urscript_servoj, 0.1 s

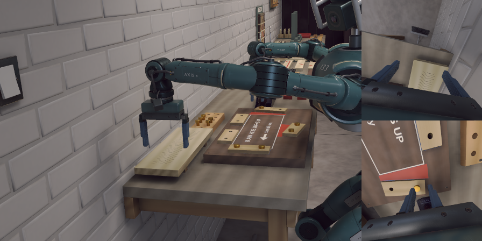R joints 103 71 -93 116 -83 97 -43, 391 -316 87, 1 -1 -100, 100 -1 1, 32. L joints 115 49 -113 64 107 -93 -78, 545 406 127, 0 -1 -100, 100 0 0, 110. Torso joints 254. Base. Camera 114 1540 523, 31 -91 -27, -95 -30 -6
servoj([1.8016, 1.2308, -1.6147, 2.0322, -1.4408, 1.6938, -0.7531]) # right
rq_move(182) # right
servoj([2.0025, 0.8606, -1.9801, 1.1189, 1.8620, -1.6272, -1.3606]) # left
rq_move(0) # left
set_torso([0.254])
set_base([0.000, 0.000, 0.0000])

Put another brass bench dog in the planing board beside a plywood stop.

servoj([1.7866, 1.0211, -1.6229, 1.8384, -1.4434, 1.6731, -0.7408]) # right
servoj([2.0042, 0.8611, -1.9797, 1.1196, 1.8622, -1.6287, -1.3602]) # left
